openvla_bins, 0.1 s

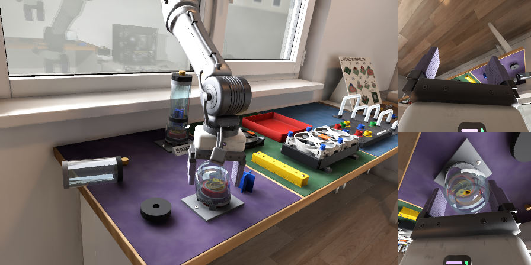R 31 92 603, -11 93 36, -99 -7 -13, 84. L 352 36 224, -10 93 36, -99 -13 6, 94. Base. Camera 360, 10 -93 -36

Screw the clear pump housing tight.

128 128 128 132 88 114 225 128 128 128 128 128 128 255 128 128 128
